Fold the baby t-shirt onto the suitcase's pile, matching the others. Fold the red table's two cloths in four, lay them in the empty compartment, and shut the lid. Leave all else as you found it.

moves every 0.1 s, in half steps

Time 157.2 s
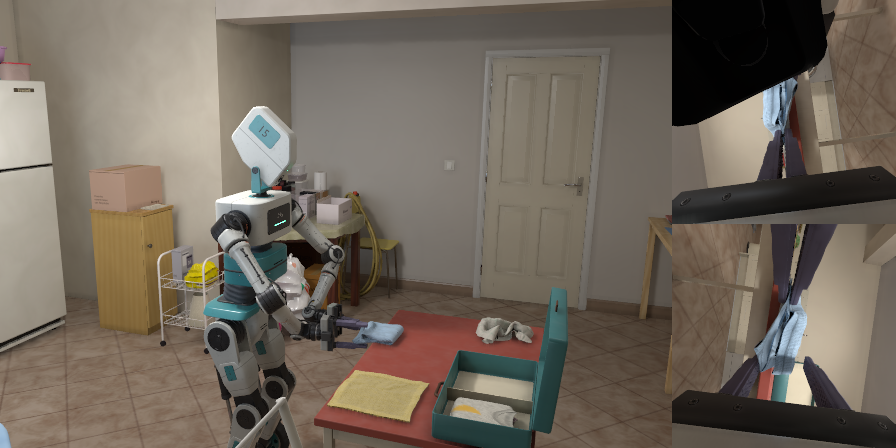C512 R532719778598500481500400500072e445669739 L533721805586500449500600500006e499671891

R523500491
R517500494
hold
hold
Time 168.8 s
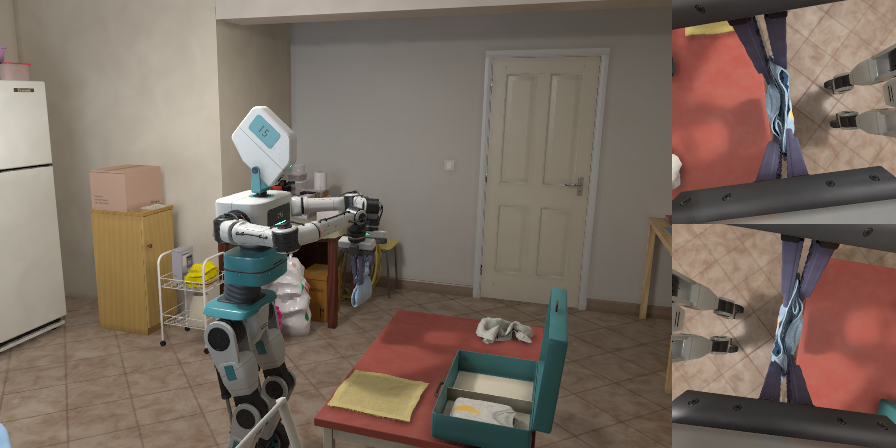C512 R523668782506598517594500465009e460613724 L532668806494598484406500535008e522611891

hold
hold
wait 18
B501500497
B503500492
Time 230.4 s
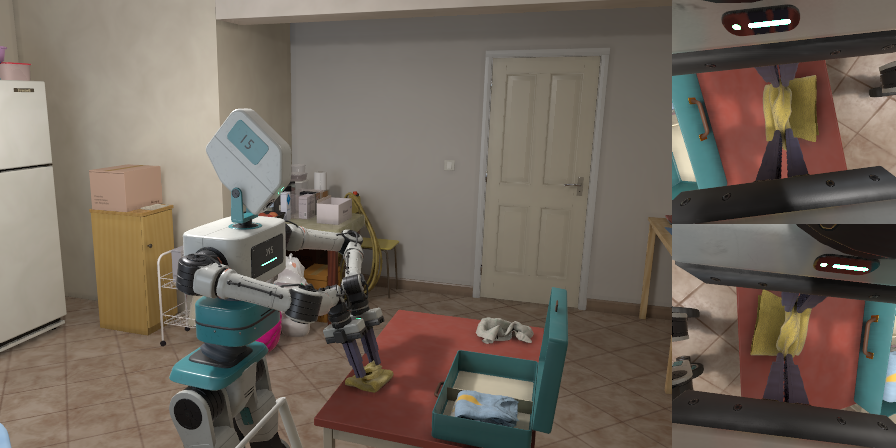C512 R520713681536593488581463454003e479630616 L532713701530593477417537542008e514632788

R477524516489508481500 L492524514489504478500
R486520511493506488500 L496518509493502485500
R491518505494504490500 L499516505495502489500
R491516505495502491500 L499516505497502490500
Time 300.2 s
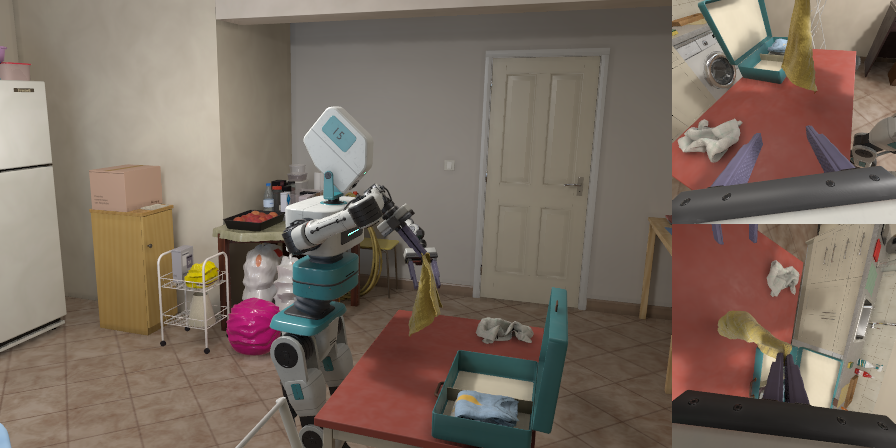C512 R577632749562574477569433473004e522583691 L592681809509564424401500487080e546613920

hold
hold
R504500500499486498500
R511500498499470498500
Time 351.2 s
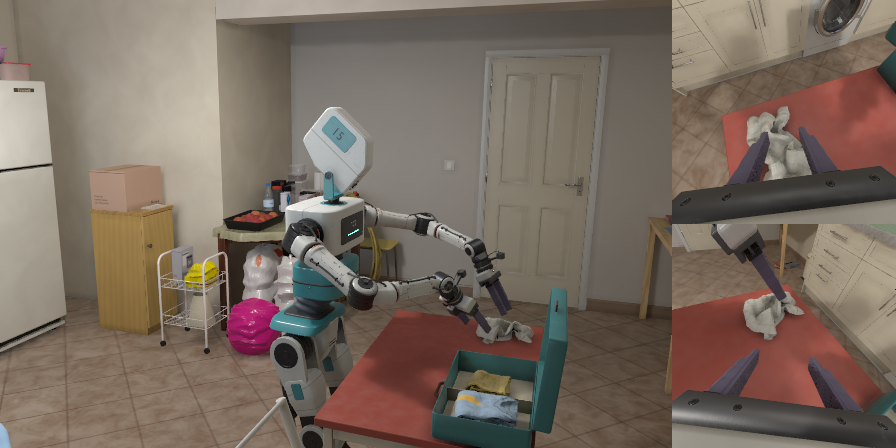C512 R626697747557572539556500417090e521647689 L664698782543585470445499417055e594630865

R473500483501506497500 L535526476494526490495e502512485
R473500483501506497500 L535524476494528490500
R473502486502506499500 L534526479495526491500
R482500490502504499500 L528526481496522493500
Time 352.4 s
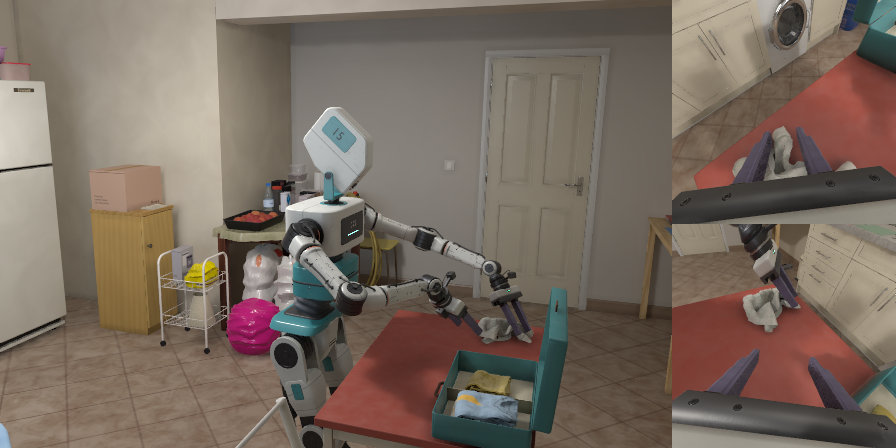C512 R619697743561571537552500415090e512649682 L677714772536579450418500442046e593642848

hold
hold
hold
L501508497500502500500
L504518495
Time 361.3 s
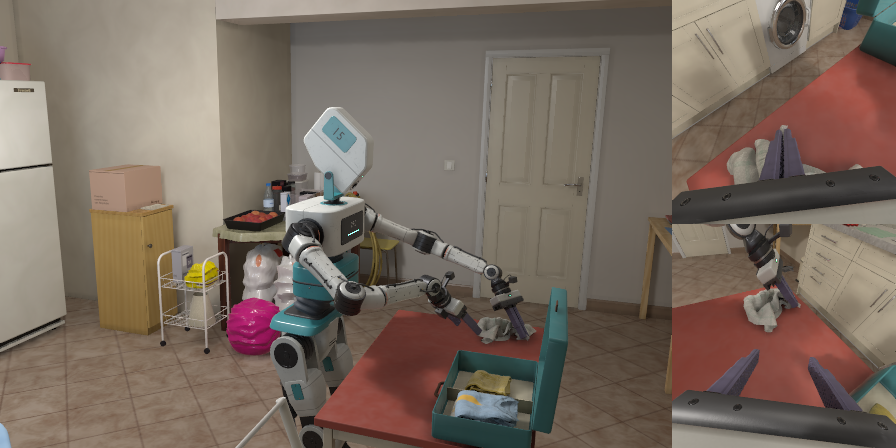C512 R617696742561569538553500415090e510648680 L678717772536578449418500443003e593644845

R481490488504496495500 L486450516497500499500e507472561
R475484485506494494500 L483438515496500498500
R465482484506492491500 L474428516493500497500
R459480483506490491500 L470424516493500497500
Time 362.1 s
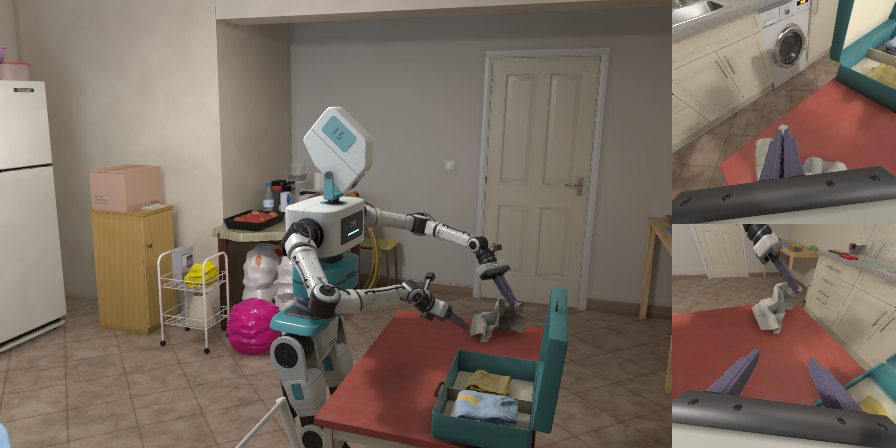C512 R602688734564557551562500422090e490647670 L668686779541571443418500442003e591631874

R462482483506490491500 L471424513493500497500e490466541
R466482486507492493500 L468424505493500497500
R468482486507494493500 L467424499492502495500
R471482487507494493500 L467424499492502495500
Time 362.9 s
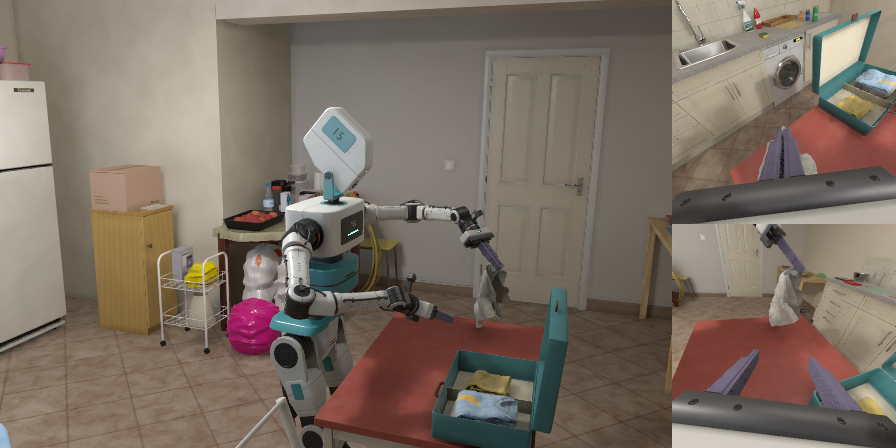C512 R588680728564544563570500429090e473646666 L653652780545562436419500442003e585621888

R471482487506494494500 L466424497492502495500e490474518
R471482487506494494500 L466424497492502495500
R471482487507494493500 L464424499492500495500
R474482488506494494500 L451428492492500495500
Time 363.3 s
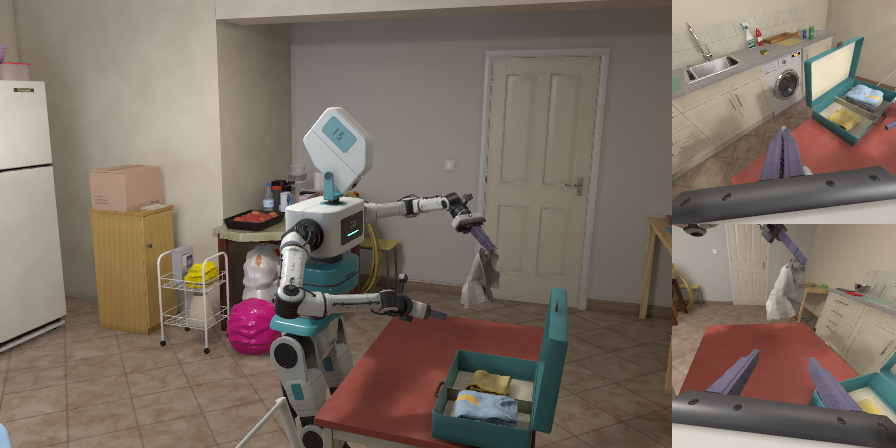C512 R582676725563538568573500432090e465645666 L645635780548556432418500442003e583616892

R476484487506496494500 L437432489491500494500
R477484486506496494500 L431434486491500494500
R476484484507494496500 L429432487491500494500
R476482484507496496500 L429434487491502494500
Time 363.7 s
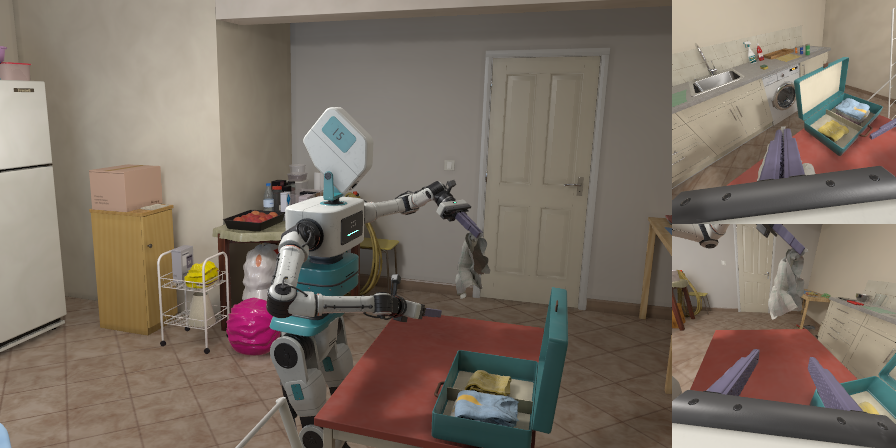C512 R576673722562532572576500435090e460644666 L630620777551549429419500442003e581613894

R477484486506496494500e480486498 L431434486490502495500
R477484486506494494500 L431432486490500495500
R479484485507496496500 L434438488491500494500
R485492491503498498500 L460462492
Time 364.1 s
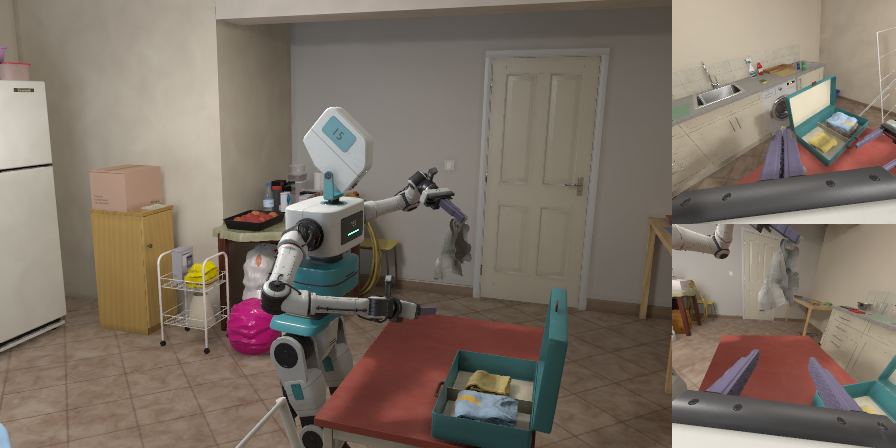C512 R571669718561526575578500437090e455642665 L615605775553541426419500442003e582608893

hold
R501500502 L500500500
hold
hold
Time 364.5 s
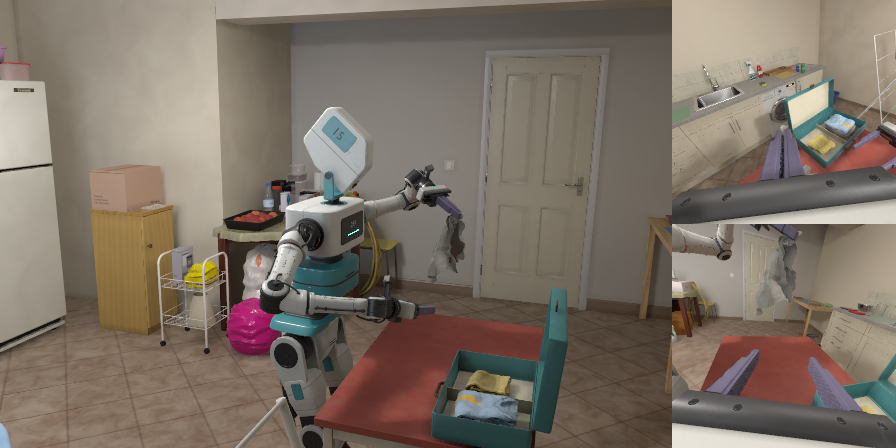C512 R570669718561526575578500437090e455642665 L613603775553541426418500442003e582608893

hold
hold
hold
hold
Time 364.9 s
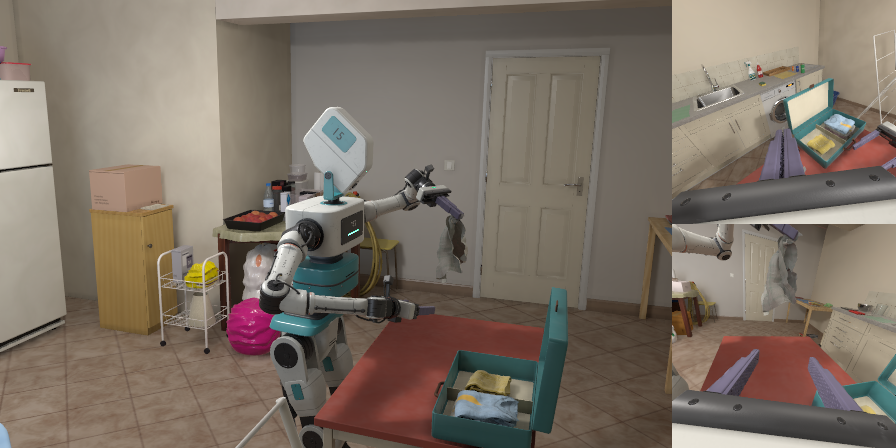C512 R570669718561526575578500437090e455642665 L613603774553541425418500442003e582608893

hold
hold
hold
hold
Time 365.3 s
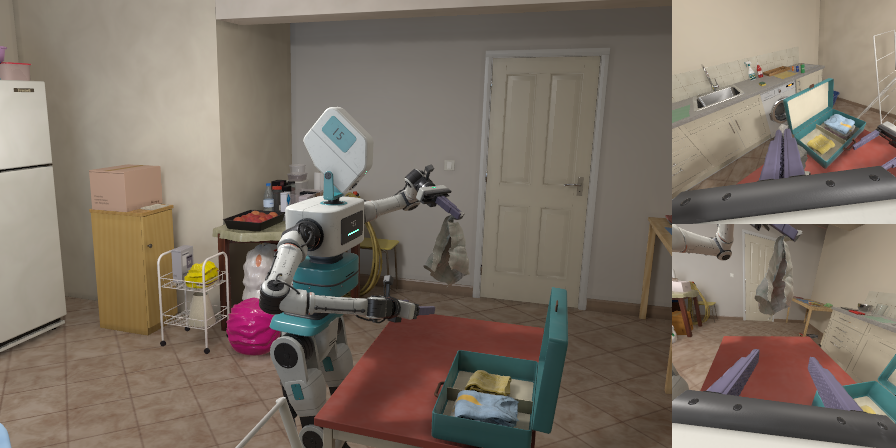C512 R570669718561526575578500437090e455642665 L613604774553541425418500442003e582608893

hold
hold
hold
hold
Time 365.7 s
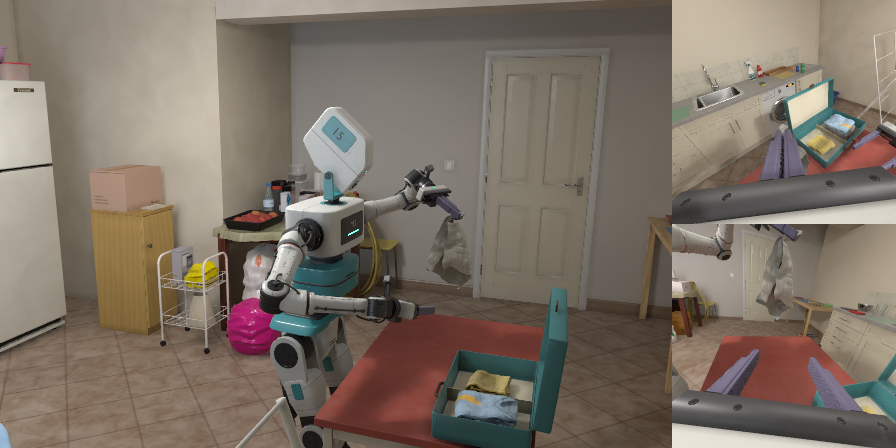C512 R570669718561526575578500437090e455642665 L613604775553541425418500442003e582608893

hold
hold
hold
hold
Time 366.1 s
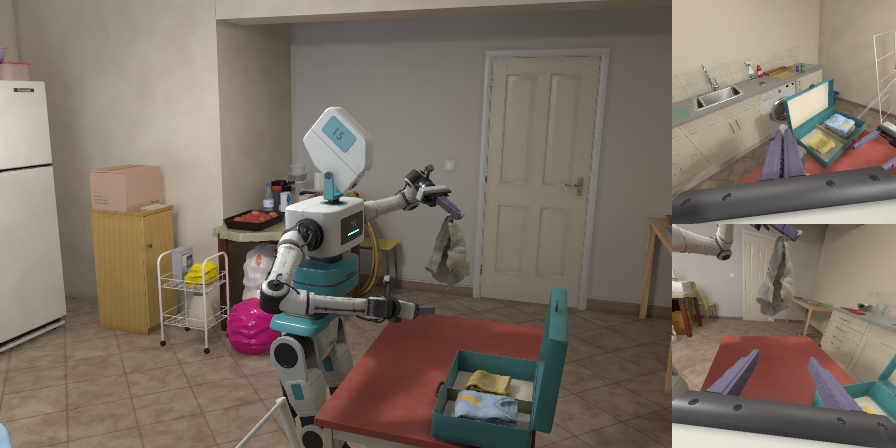C512 R570669718561526575578500437090e455642665 L613604774553541425418500442003e582608893

hold
hold
hold
hold
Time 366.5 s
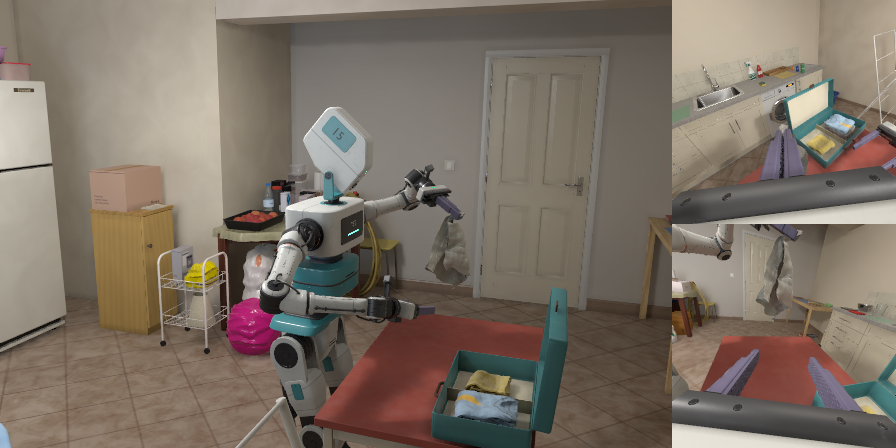C512 R570669718561526575578500437090e455642665 L613604774553541425418500442003e582608893

hold
hold
hold
hold
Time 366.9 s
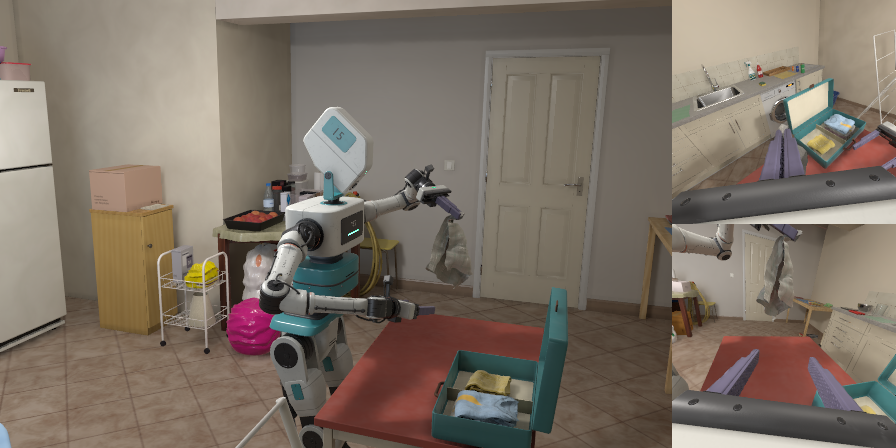C512 R570669718561526575578500437090e455642665 L613604774553541425418500442003e582608893

hold
hold
hold
hold
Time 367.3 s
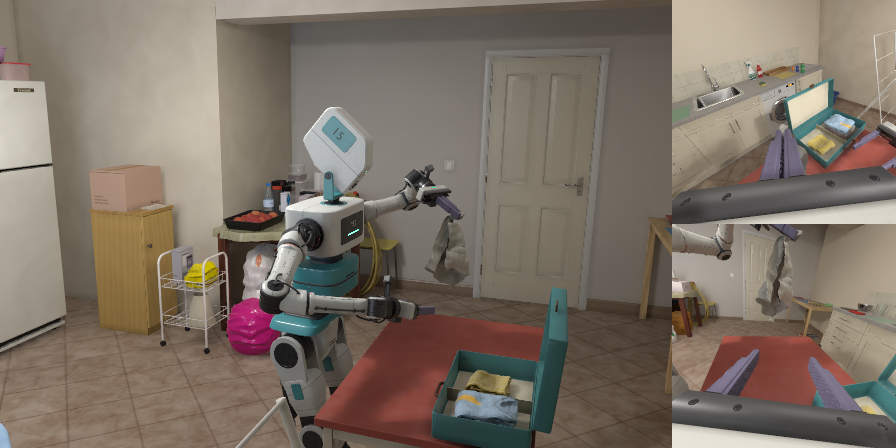C512 R570669718561526575578500437090e455642665 L613604774553541425418500442003e582608893

hold
hold
hold
hold
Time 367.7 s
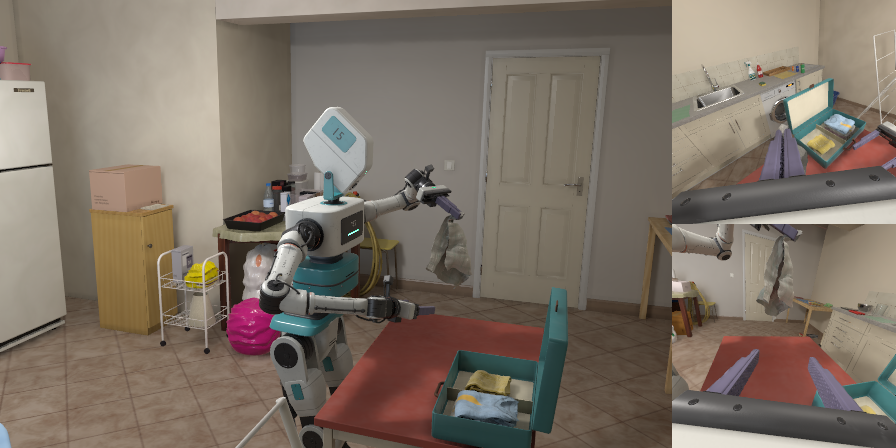C512 R570669718561526575578500437090e455642665 L613604774553541425418500442003e582608893

hold
hold
hold
hold
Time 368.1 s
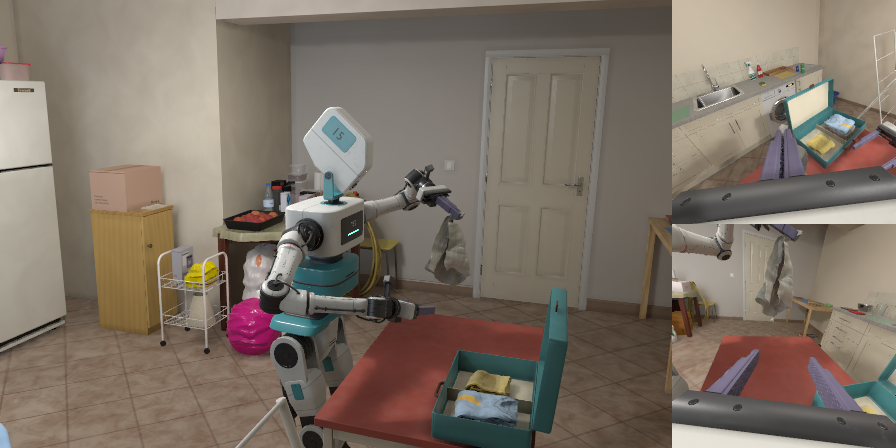C512 R570669718561526575578500437090e455642665 L613604774553541425418500442003e582608893

hold
hold
hold
hold
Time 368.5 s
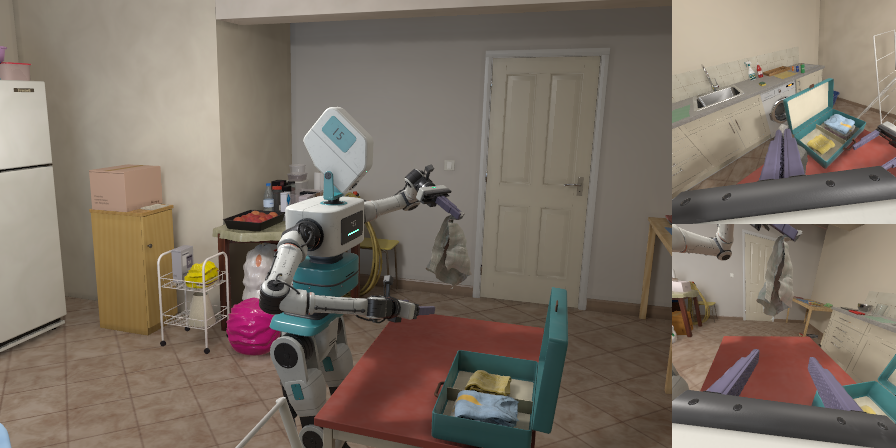C512 R570669718561526575578500437090e455642665 L613604774553541425418500442003e582608893

hold
hold
hold
hold
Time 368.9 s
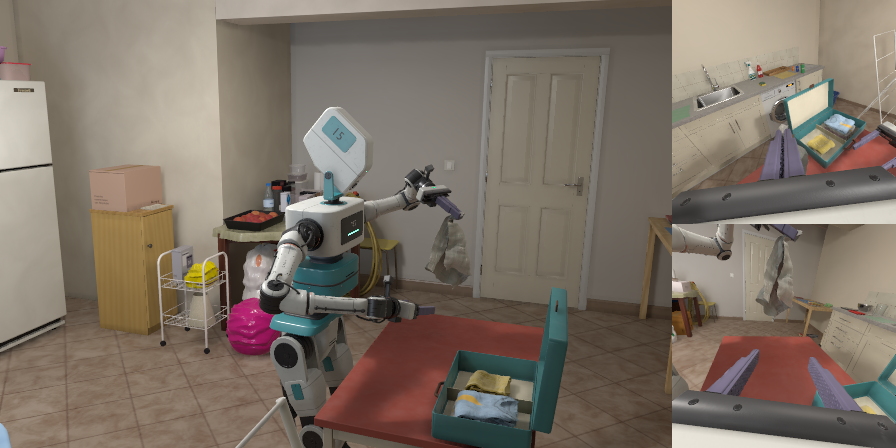C512 R570669718561526575578500437090e455642665 L613604774553541425418500442003e582608893

hold
hold
hold
hold
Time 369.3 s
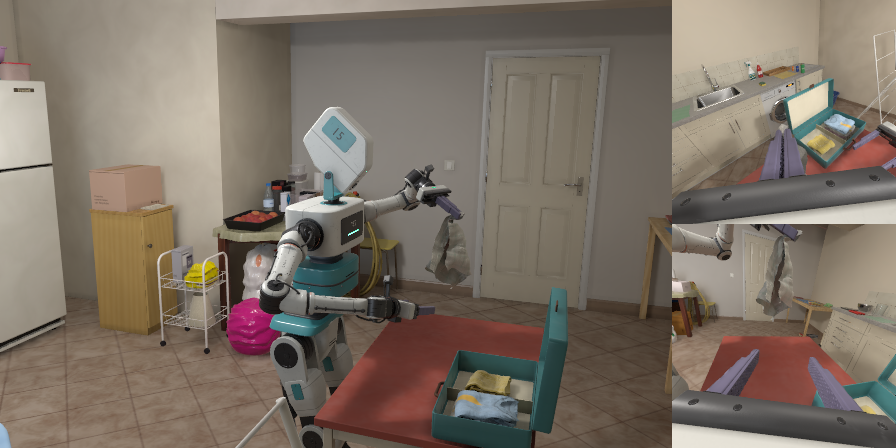C512 R570669718561526575578500437090e455642665 L613604774553541425418500442003e582608893

hold
hold
hold
hold
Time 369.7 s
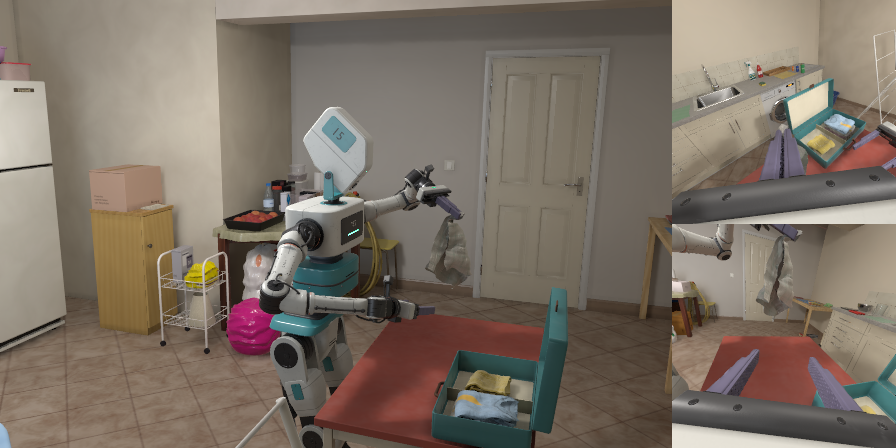C512 R570669718561526575578500437090e455642665 L613604774553541425418500442003e582608893

R519488505500492500500
R539478507500484500500
R546474507500482500500
R545474508500482500500
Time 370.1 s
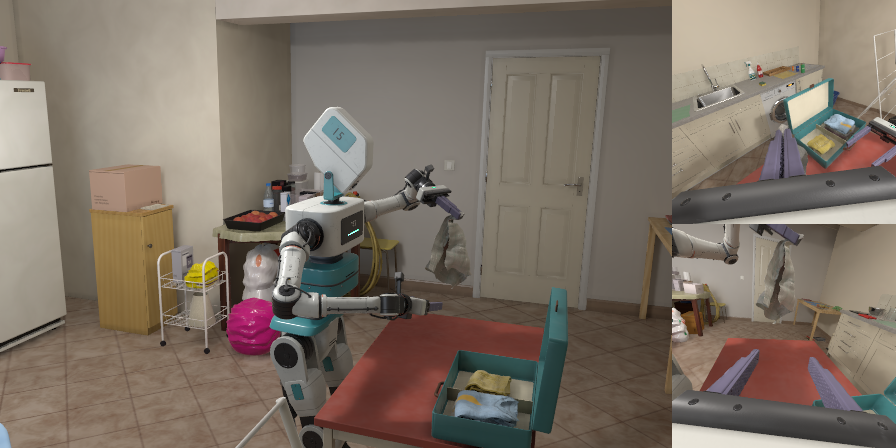C512 R577665719553526581584500445090e466646666 L613604774553541425418500442003e582608893

R543472509500482500500
R545472508500482500500
R545474508500482500500
R545472508500484500500
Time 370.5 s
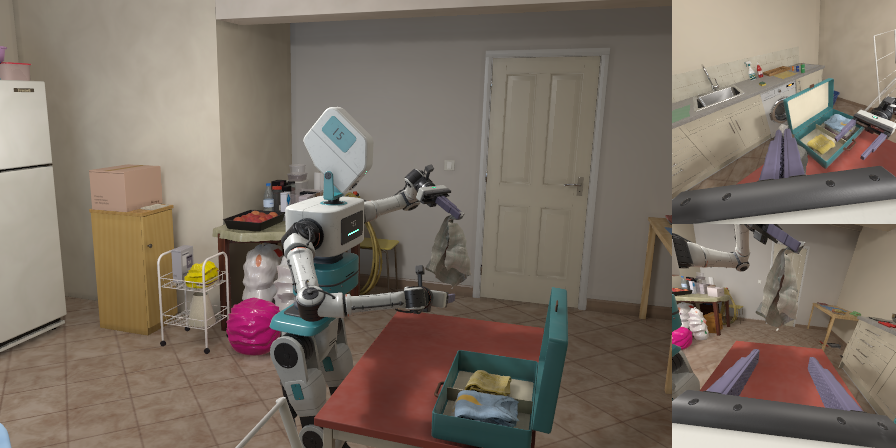C512 R587659721541526588591500458090e485648669 L613604774553541426418500442003e582608893

R544472506500484500500
R541476506499484498500
R526486505499490498500
hold
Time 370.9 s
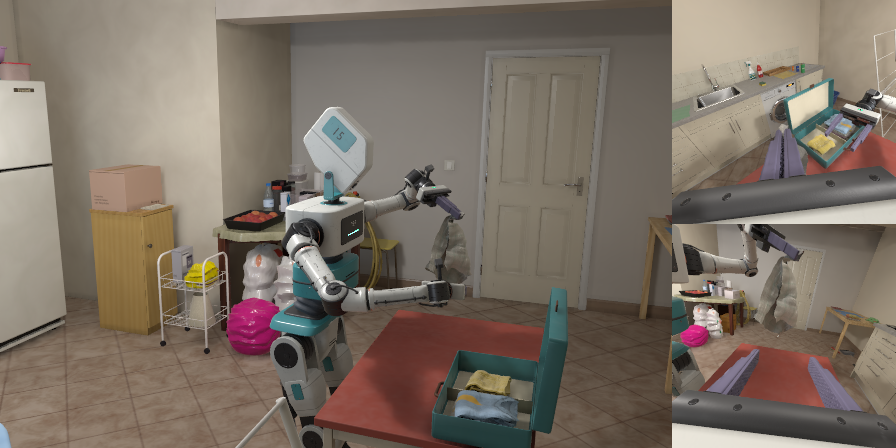C512 R595654722531525592595500468090e501645673 L613604775553541426418500442003e582608893

hold
hold
R500500500
R500494516500506500487
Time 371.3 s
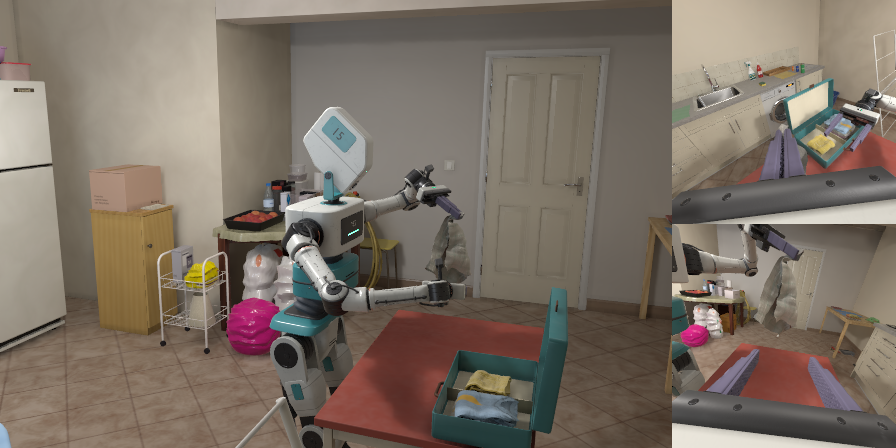C512 R595654722531526592595500468090e501645673 L613603774553541425418500442003e582608893

R500488547500512500500e469504488
R500482566500518500474e461506486
R499482571503520501500e465506489 L500500500
R500480570502518499460
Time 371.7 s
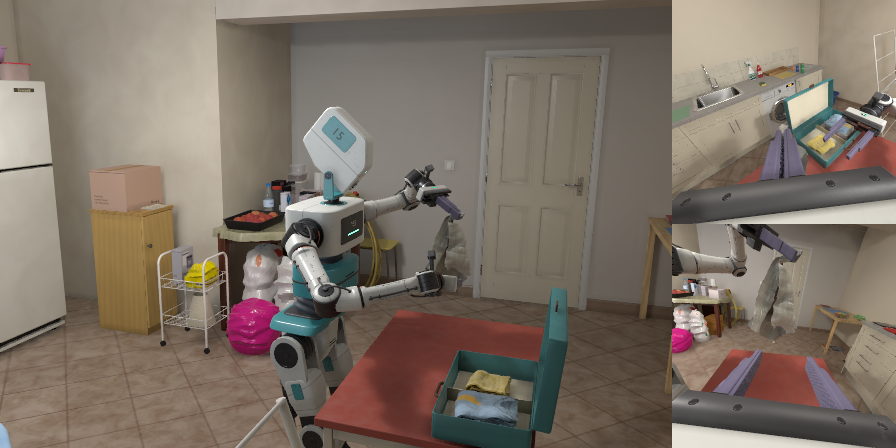C512 R595650735542525587590500457069e493646670 L613603775553541425418500442003e582608893

R500482570502518499500
R503484566502516499497
R509494558502512499500
R516500549500510500497
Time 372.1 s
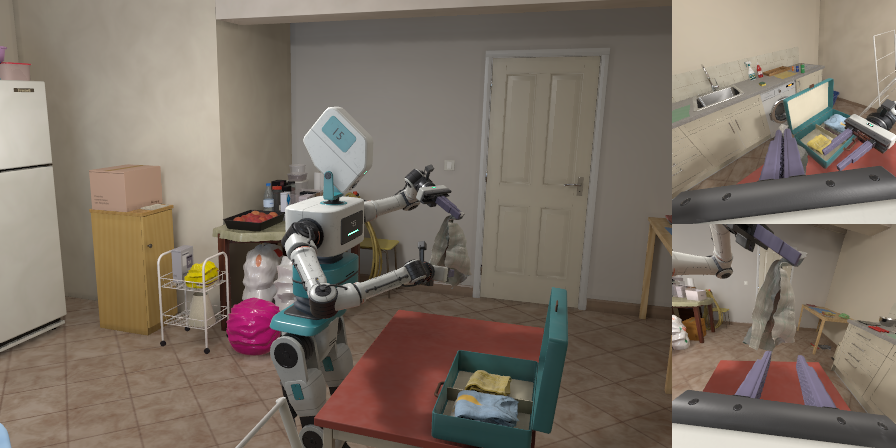C512 R596647750552524582584500446047e492647670 L613604774553541425418500442003e582608893

R517502548500510500500e520490502
R517502548500510500496e523488503
R516502546500508500500e526486505
R512500535500506500500e519490505
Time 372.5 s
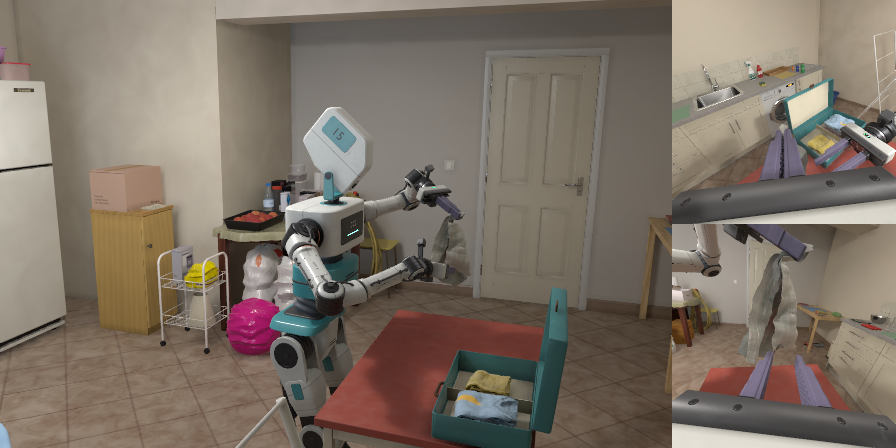C512 R600648759557525578581500441040e497644671 L613604774553541425418500442003e582608893

R505500516e508496502
Re503500501
hold
hold
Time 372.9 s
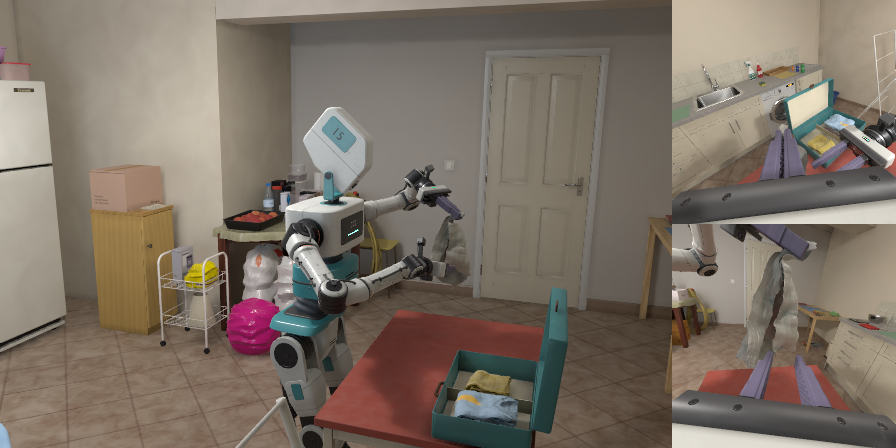C512 R601648762559525577580500439040e498644671 L613604774553541425418500442003e582608893

R507504515
R513506532
R514506538502498499500
R515506536
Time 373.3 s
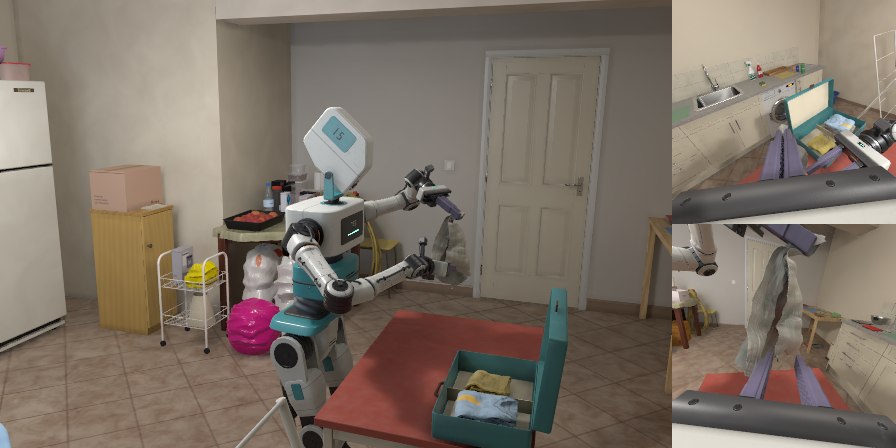C512 R603649769558524578580500440040e502645673 L613604774553541425418500442003e582608893

R515508528
R515506524
R516506523e523494512
R516506523
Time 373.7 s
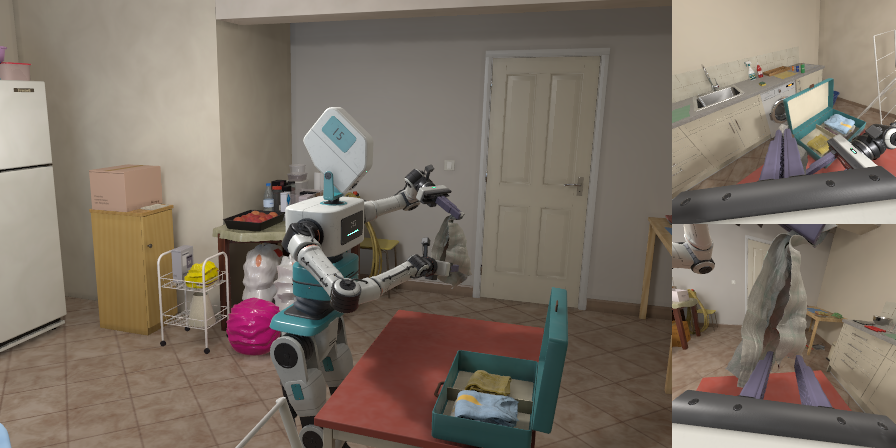C512 R607650775558524578580500440040e508645677 L613604774553541425418500442003e582608893

R516506523
R515508521
R510504513
hold
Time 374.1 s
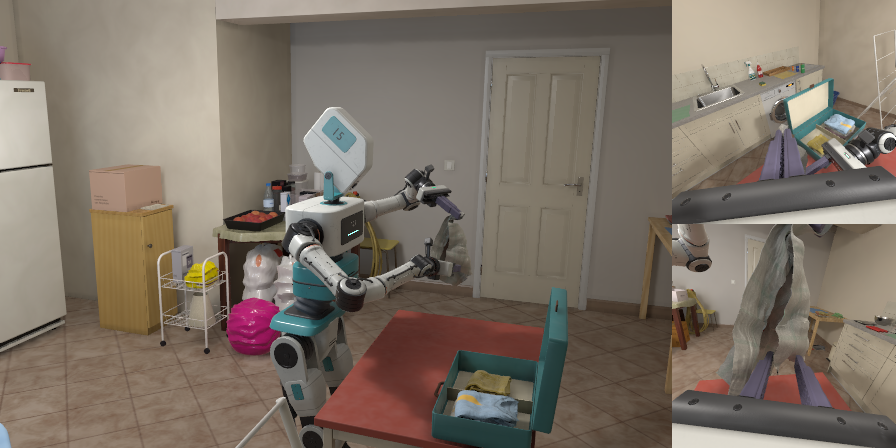C512 R609652778558524578580500440040e512645679 L613604774553541425418500442003e582608893

hold
hold
hold
R498500501499500498487
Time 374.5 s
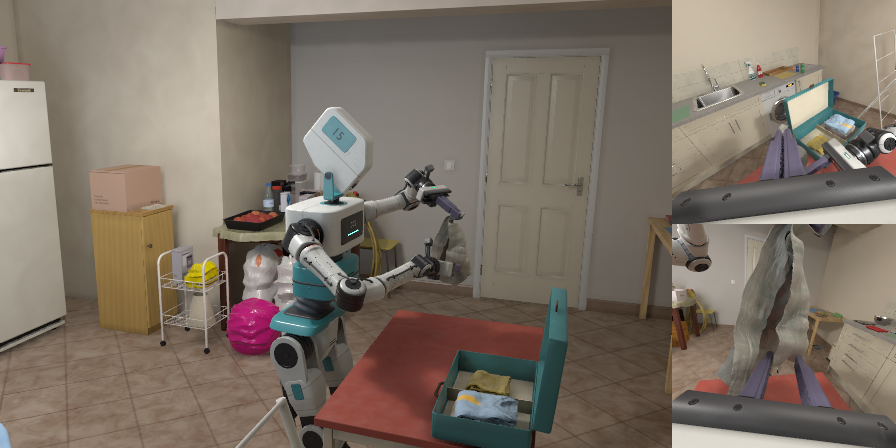C512 R609652778558524578580500440040e512645679 L613604774553541425418500442003e582608893

R498500501499500498490
R498500501498500501490
R497498502498500501490
R497498502500500500470
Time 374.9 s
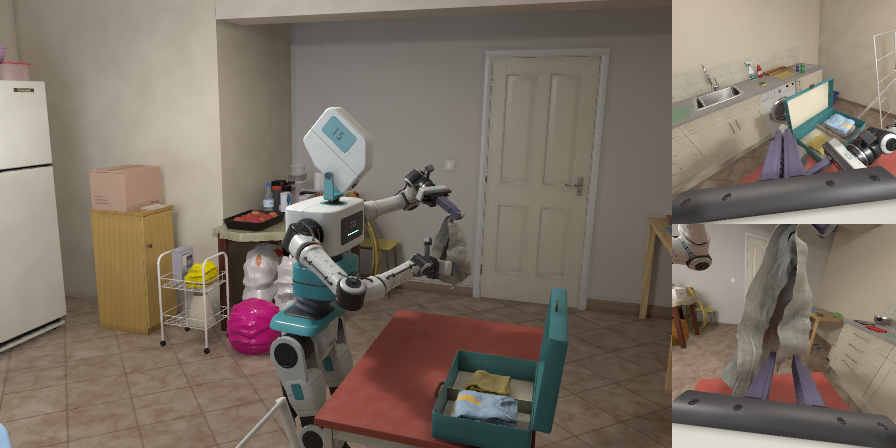C512 R609651779558524578580499440029e512644679 L613604774553541425418500442003e582608893

hold
R499500503
hold
hold
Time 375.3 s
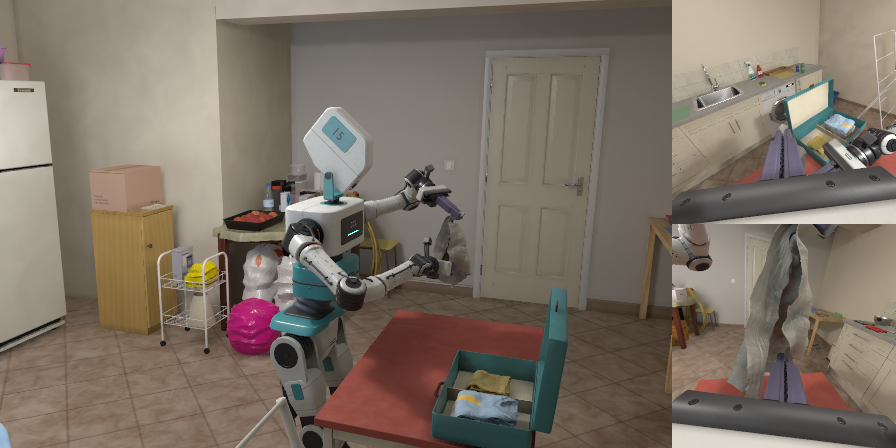C512 R609651779558524578580500440002e512644679 L613604774553541425418500442003e582608893

hold
hold
hold
hold
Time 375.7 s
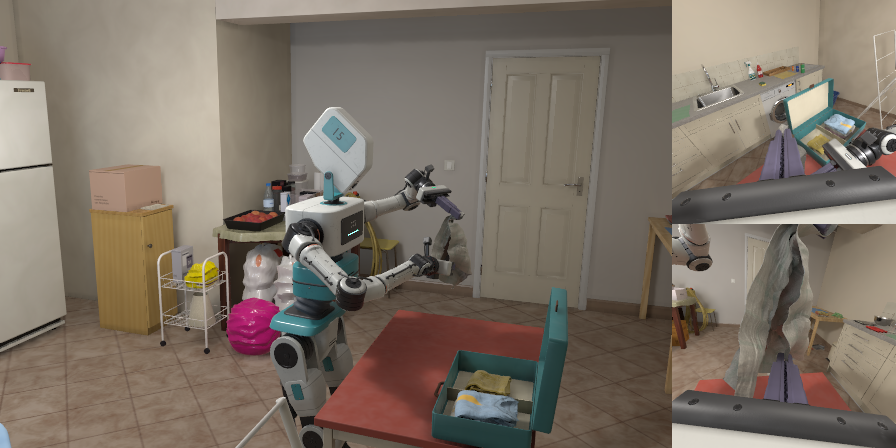C512 R609651779558524578580500440002e512644679 L613604774553541425418500442003e582608893

hold
hold
R487506475489498502500 L498508504501496502500
R474510450480496505500 L495516508505494504500
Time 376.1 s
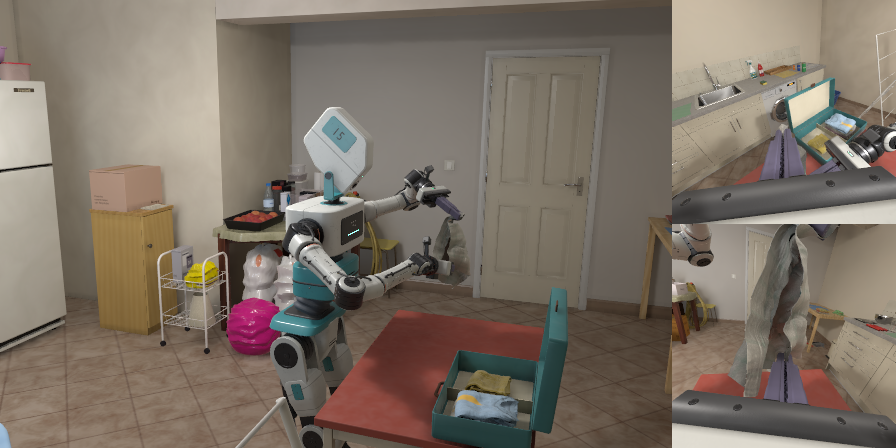C512 R607652775557529577581497441002e511643678 L613605775554542427419500441003e582608893

R469510442475494506500 L495518508506492506500
R467510443475492506500 L496518509506490506500
R470510443476492507500 L497520511507490503500
R471508445478494506500e477464477 L495520510507490503500
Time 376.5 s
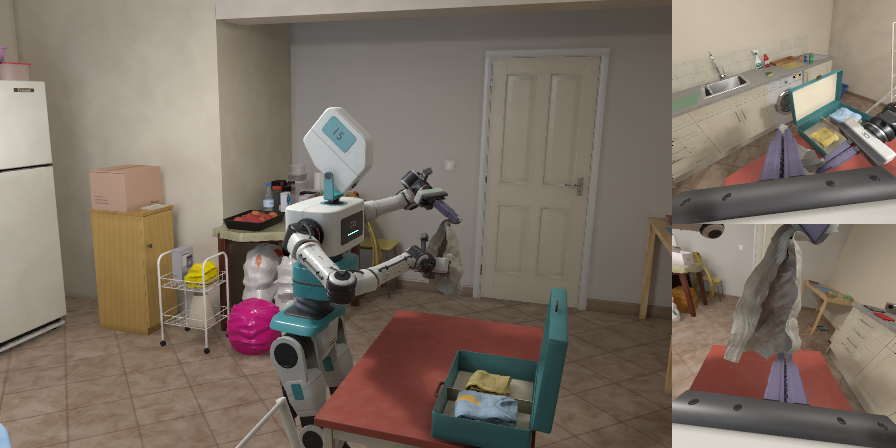C512 R600654762552545573584491446002e504637672 L612609777557547433424500435003e583607891

R475506455474496504500 L494526509506490506500
R477504462471498502500 L491532508507488507500
R481502465471498502500 L492538510508486509500e508488486
R483500464472498503500 L494536509507486507500e508490483
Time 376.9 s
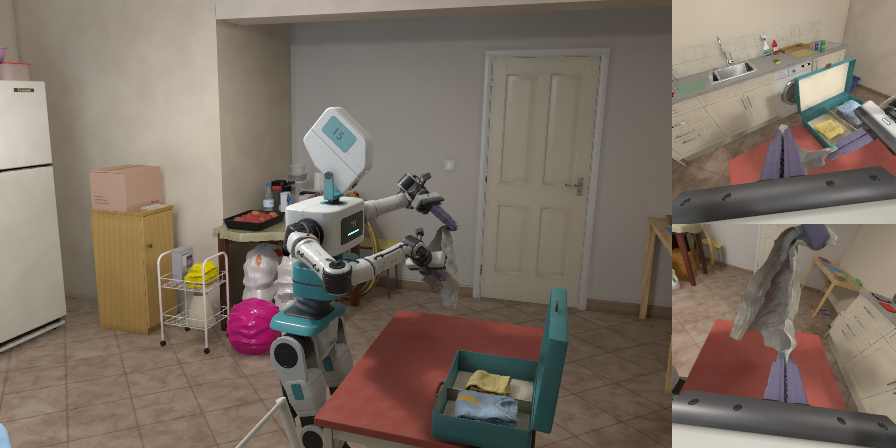C512 R595655754550560562585481450002e502628668 L611616779560553441430499428003e584605889

R481500465472500503500 L491536508507486507500e512496481
R482500467471498502500 L490538511508486509500
R481500465471498502500 L492536510507486507500
R482498467471500502500 L491536508507486507500
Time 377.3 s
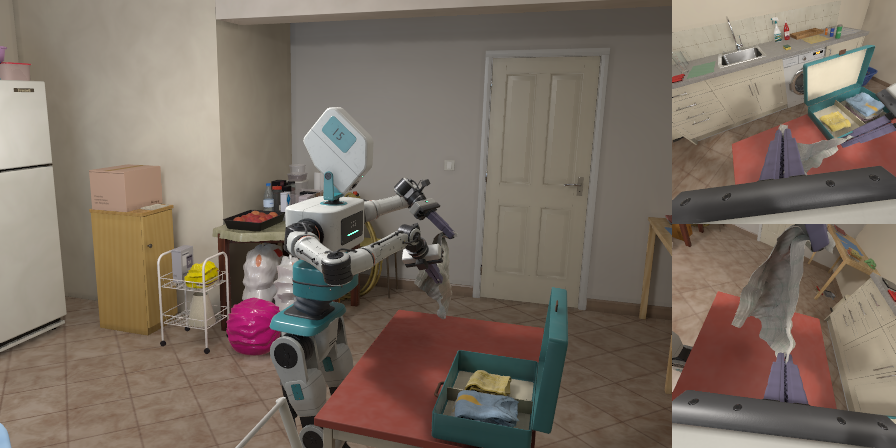C512 R591655746548573548585472456002e501621667 L609624781563560450439499421003e587605884

R482496474471502502500 L491542508508486509500
R483494480471504502500 L491546508506484510500
R484490482469504500500 L491548508506482510500
R484488482469504500500 L491548505506482510500
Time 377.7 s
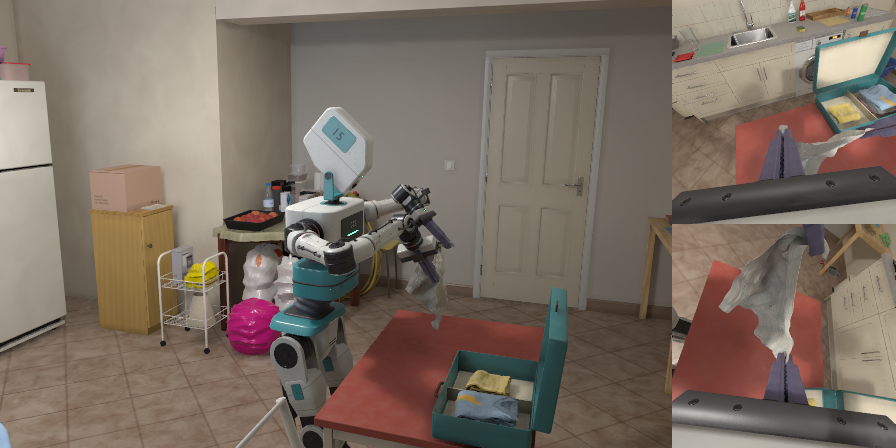C512 R587653742549581531585464461002e503614668 L607633783564566460448499415003e590605878

R484490482469506500500 L491548505506482510500
R484490482471506499500e513458511 L491548508506482510500
R484488482471504499500e516458514 L491548508506482510500
R484488482472504501500 L490544506505482509500
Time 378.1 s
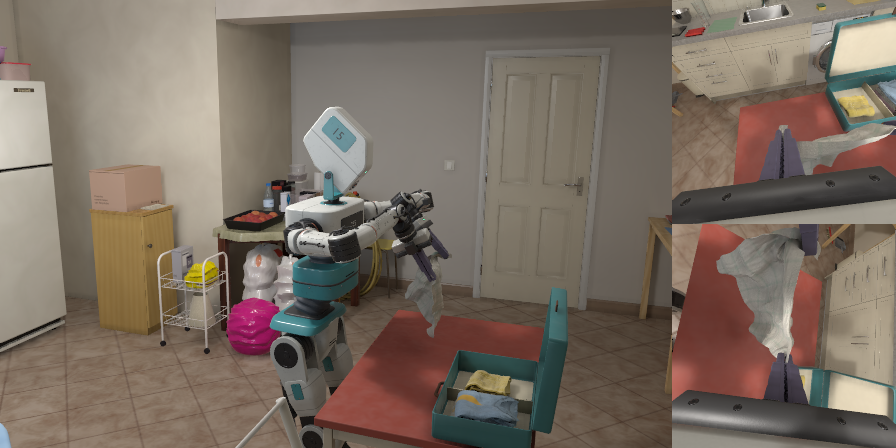C512 R584651737551586510583455466002e506605670 L605644784563572472460500408003e594607870

R491494489484504500500 L493526504503490505500
R498498497 L498508501
hold
hold
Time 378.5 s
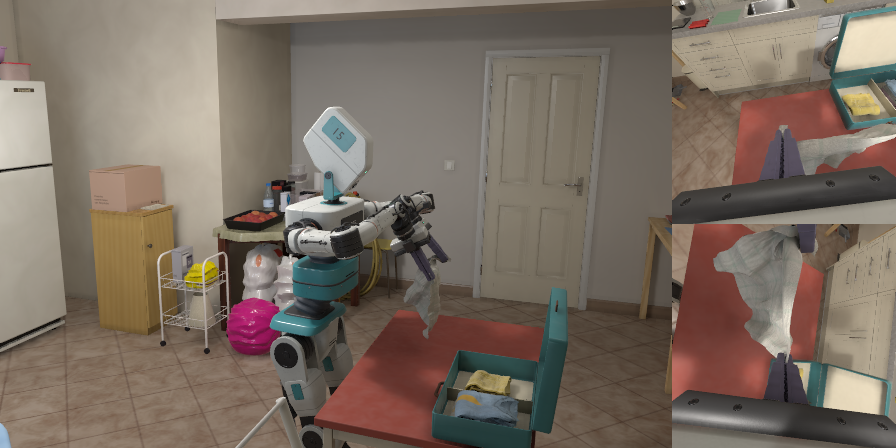C512 R583650736551586503582453468002e508603671 L604647784563574476464500407003e594607868

hold
hold
hold
hold
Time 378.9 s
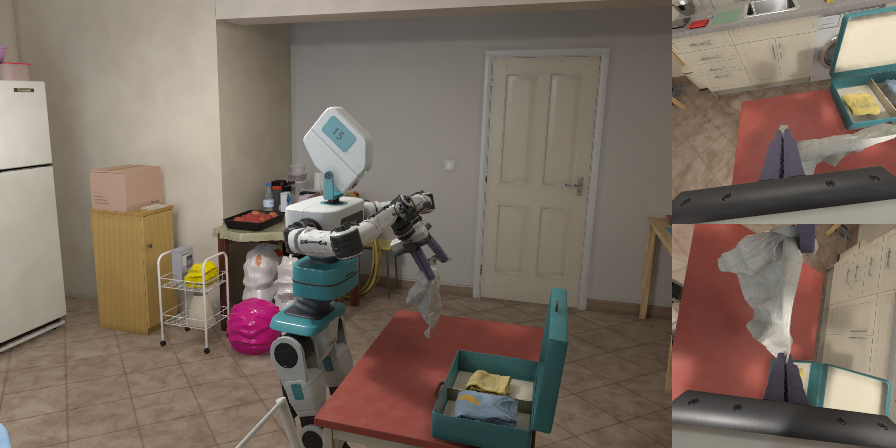C512 R583650736551586503582453468002e508603671 L604647784563574476464500407003e594607868

hold
hold
hold
hold
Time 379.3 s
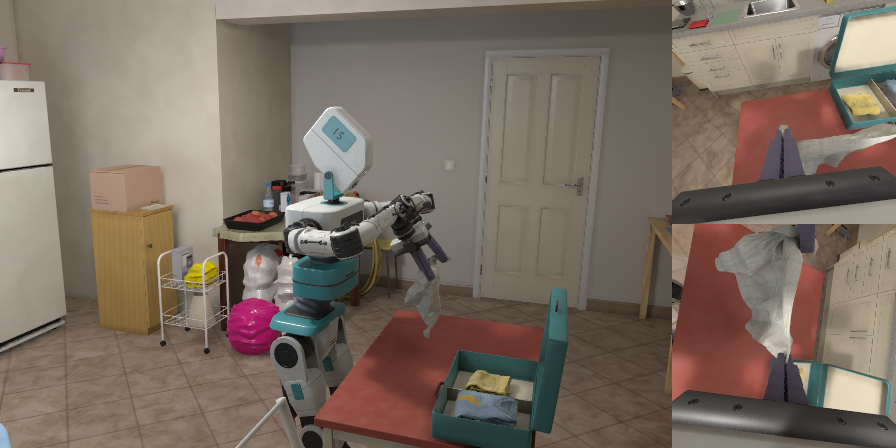C512 R583650736551586503582453468002e508603671 L604647784563574476464500407003e594607868

hold
hold
hold
hold
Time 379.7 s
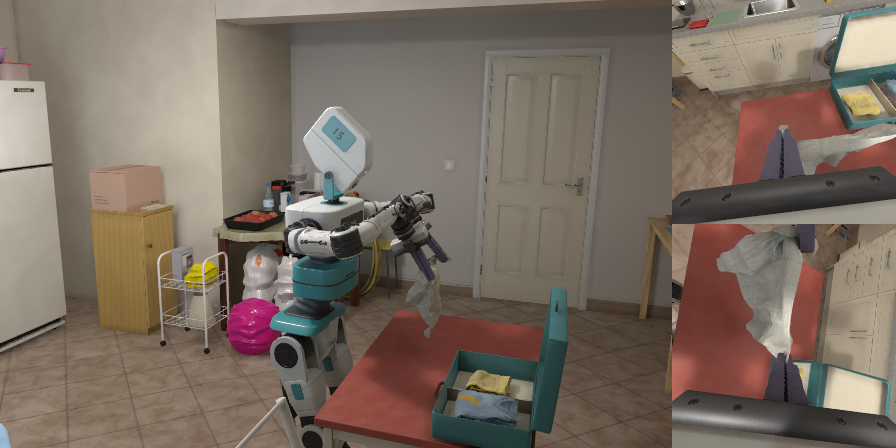C512 R583650736551586503582453468002e508603671 L604647784563574476464500407003e594607868

hold
hold
R499500498498500501500 L498502501508510498500
L498504504516522495500
